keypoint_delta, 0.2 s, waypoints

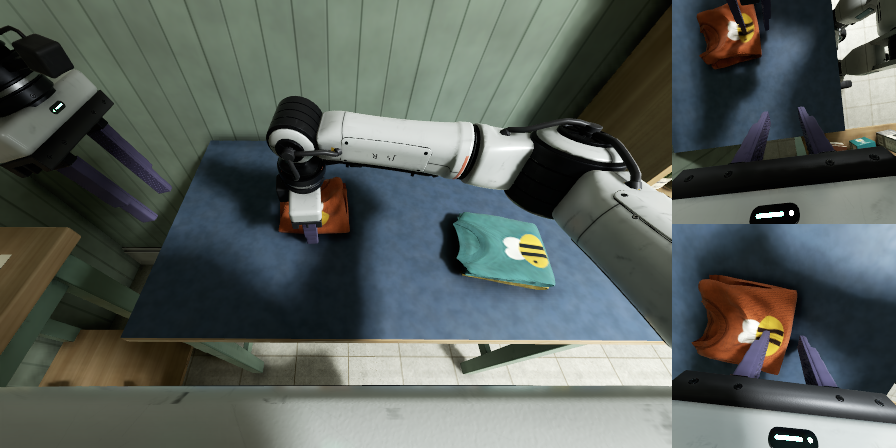R -51 449 316, -1 99 14, 7 14 -99, 49. L -288 309 268, 26 97 0, -1 0 -100, 48. Base. Head 0 54. Camera 480, 0 81 58, 100 0 0

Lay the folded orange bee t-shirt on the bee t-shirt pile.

R501506503500501497500499496 L500500500 B500500500
